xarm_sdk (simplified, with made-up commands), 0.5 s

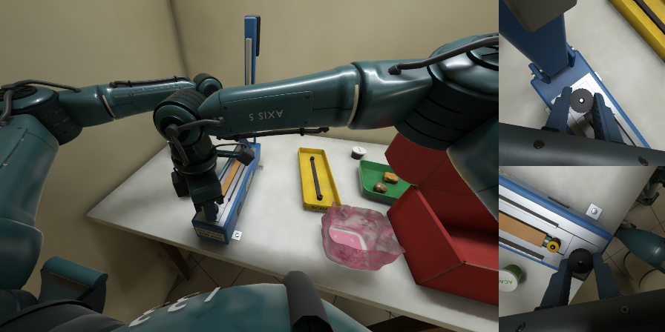R 298 160 99, 0 1 -100, -77 -64 0, 28. L 565 152 101, 30 -36 -88, -76 -65 0, 27. Base. Head 14 40. Camera 111 21 402, 74 19 -64, 25 -97 0
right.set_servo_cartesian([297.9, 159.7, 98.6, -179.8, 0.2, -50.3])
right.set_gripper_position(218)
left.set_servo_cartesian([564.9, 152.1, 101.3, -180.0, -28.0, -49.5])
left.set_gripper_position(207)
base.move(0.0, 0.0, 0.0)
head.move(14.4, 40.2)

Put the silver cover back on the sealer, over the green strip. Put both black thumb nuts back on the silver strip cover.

right.set_servo_cartesian([299.2, 157.7, 98.5, -179.9, 0.3, -57.5])
right.set_gripper_position(329)
left.set_servo_cartesian([565.1, 150.8, 98.5, -180.0, -27.6, -56.8])
left.set_gripper_position(324)
head.move(14.4, 40.0)
